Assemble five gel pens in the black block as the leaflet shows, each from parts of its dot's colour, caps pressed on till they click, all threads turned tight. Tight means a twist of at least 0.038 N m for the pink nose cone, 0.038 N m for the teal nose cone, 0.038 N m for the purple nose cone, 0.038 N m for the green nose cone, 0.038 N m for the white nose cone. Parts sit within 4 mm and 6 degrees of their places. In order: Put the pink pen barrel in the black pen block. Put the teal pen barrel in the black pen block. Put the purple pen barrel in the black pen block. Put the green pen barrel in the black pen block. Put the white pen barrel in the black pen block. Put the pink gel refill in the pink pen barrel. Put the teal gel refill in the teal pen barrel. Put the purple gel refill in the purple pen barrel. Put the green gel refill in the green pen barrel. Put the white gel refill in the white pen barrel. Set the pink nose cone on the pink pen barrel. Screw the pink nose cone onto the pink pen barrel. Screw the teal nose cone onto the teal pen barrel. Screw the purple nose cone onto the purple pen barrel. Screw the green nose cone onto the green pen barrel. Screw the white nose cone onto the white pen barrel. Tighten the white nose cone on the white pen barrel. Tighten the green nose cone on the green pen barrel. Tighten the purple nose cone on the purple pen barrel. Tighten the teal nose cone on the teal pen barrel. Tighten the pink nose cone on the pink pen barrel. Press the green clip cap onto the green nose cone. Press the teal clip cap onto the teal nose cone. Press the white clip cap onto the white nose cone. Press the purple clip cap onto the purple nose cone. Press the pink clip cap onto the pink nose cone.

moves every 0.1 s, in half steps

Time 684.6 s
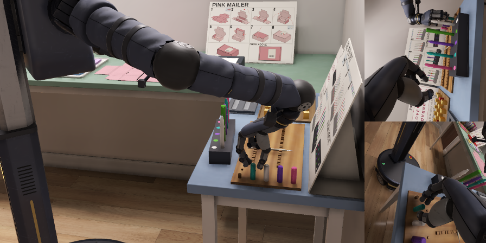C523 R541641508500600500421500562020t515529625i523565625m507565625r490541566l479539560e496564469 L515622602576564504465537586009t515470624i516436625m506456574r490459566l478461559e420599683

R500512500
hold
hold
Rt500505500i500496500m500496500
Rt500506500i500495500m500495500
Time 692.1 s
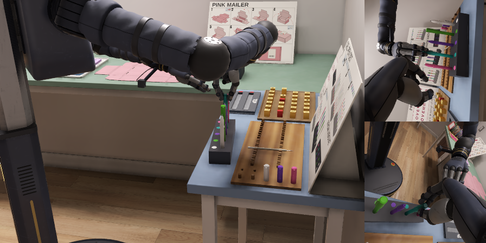C523 R529618572498600504415496553007t515536624i524557625m507559625r490543556l478542551e513568494 L515622602576564504465537586009t515470624i516436625m506456574r490459566l478461559e420599683

Rt500496500i500504500m500504500
Rt500494500i500506500m500506500r500499502l501498502
Rt500496500m500503500r500498506l500499503
Rr500499504l501498506
Rr500499503l500499504
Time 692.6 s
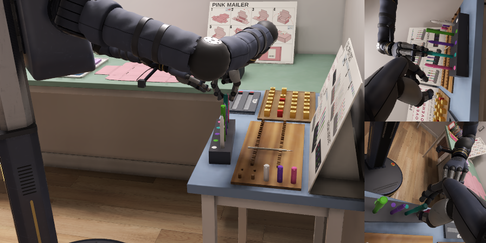C523 R529618572498600504415496553019t515530624i524564625m507564625r490541561l478540554e513568494 L515622602576564504465537586009t515470624i516436625m506456574r490459566l478461559e420599683

R500498500r500500502
R500486500500502500500l500500502
R499470498r500500502
R502446493500502500500r500500502e503472490
R504430482499504498500r500500502l501500502
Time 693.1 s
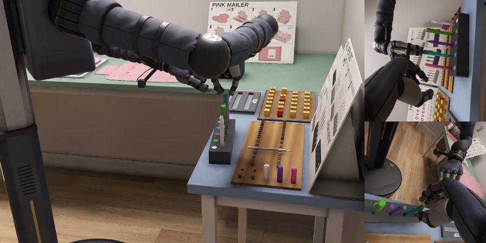C523 R530612571498600504416496554019t515530624i524564625m507564625r490541563l478539558e513565493 L515622602576564504465537586009t515470624i516436625m506456574r490459566l478461559e420599683

R513444453r500500502
R521470425498502501500
R525500409r500499501
R527524406498502501500r500499501
R525538409498504501500
